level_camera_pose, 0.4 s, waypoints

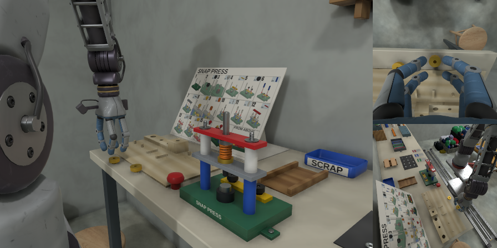R -219 233 743, 0 100 0, -64 0 77, 30, tips 19 -23 147, 18 23 147, -18 23 147, -18 -23 147. Camera 1104, -1 22 97, 100 2 0
R445558436500600500436500577030t500500500i500500500m500500500r500500500

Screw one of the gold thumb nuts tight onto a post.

R445561436500600500436500577024t500504498i500495498m500495498r500504498
